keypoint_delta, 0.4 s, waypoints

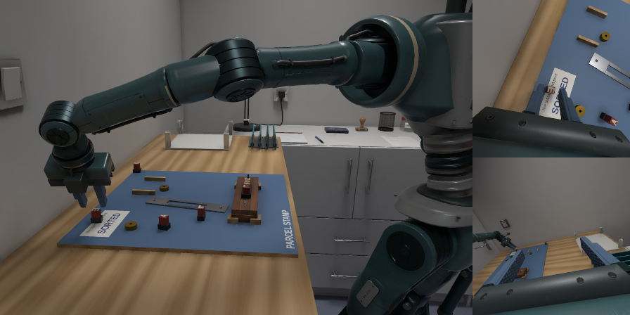R 295 45 1153, -100 7 -1, -1 4 100, 110. L -298 301 683, -4 88 48, 100 0 8, 30. Base. Camera 363, 0 29 96, 100 -1 0

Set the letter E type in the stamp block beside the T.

R500500500 L501522500497499499505499500 B500500500
